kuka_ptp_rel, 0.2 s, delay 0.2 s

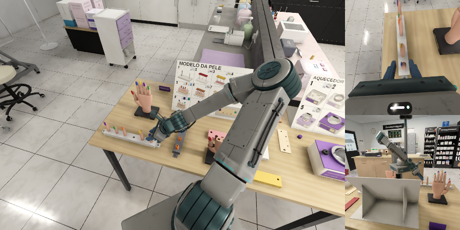R joints 68 57 59 136 41 -9 60, 486 9 84, 46 48 -75, 75 -66 3, 36. Torso joints 592. Base. Head -25 47. Camera -4 116 762, 61 -29 -73, -42 -91 0

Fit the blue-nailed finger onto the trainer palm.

PTP_REL {A1 0.00, A2 0.10, A3 -0.05, A4 -0.03, A5 -0.05, A6 -0.04, A7 -0.04}
GRIP(0.0)
